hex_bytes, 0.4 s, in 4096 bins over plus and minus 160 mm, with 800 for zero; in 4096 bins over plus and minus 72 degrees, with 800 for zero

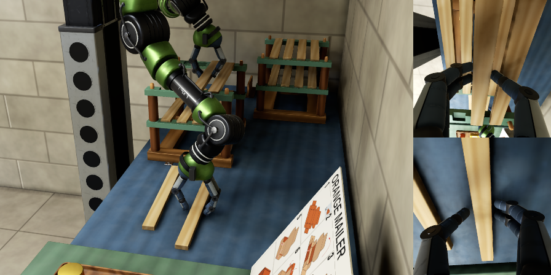R -26 668 1004, 0 100 0, 98 0 -21, 42, tips 0 -30 145, 12 29 147, -12 29 146. L 2 439 1427, 0 100 1, 98 1 -21, 26, tips 0 22 145, 12 -22 146, -12 -22 146. Base. Camera 688, 0 43 91, 100 0 0

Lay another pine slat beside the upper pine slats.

7FF8027FC800800800AB78008008008008008008008008008087FC8107F0806807E7E800800800800800800800800800800800800
